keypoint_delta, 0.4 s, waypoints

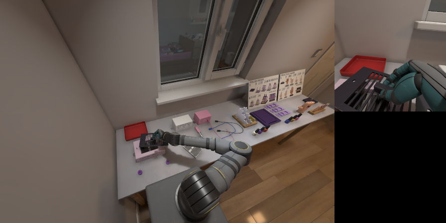R -93 692 443, -64 77 -4, -6 1 100, 8, tips 12 28 104, 18 49 106, 5 48 105. Base. Camera 819, 0 70 72, 100 0 0

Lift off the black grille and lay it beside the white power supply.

R574501517512501606537500583t503523491i498485494m499489494 B500500500
